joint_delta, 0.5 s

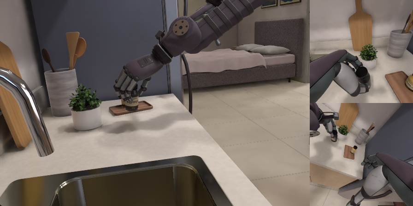R joints -27 21 -17 112 -55 22 54, 645 -164 215, 0 0 -100, 100 0 0, 114, tips 15 -24 137, 21 109 141, 4 109 141, -13 110 136, -28 111 118. L joints -31 71 -40 65 -11 5 75, 881 87 99, 37 -37 -85, -82 -56 -11, 35, tips 15 -15 139, 21 -65 141, 4 -65 140, -12 -59 136, -27 -62 121. Torso joints 539. Camera 712 898 288, 11 -96 -27, -99 -10 -8

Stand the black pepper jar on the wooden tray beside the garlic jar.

R500501499500499499501500 L460612517290409732604485t501487498i499507498m500506498r500500500
